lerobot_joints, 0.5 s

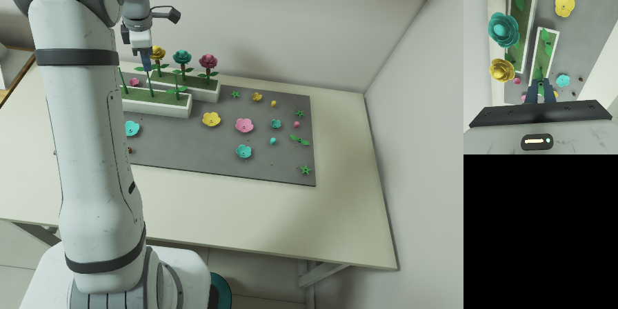R joints -12 33 90 0 57 84, 630 118 184, 0 0 -100, -96 -29 0, 11. Torso joints 495. Base. Camera 13 -130 738, 54 -2 -84, 9 -99 8
{"j1.pos": -11.6, "j2.pos": 33.4, "j3.pos": 89.8, "j4.pos": 0.4, "j5.pos": 56.9, "j6.pos": 84.4, "grip.pos": 10, "t1.pos": 495.3, "forward.pos": 0.0, "left.pos": 0.0, "turn_left.pos": 0.0}

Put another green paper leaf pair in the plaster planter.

{"j1.pos": -11.6, "j2.pos": 34.4, "j3.pos": 90.6, "j4.pos": 0.4, "j5.pos": 55.1, "j6.pos": 84.4, "grip.pos": 8, "t1.pos": 495.3, "forward.pos": 0.1, "left.pos": 0.0, "turn_left.pos": 0.0}
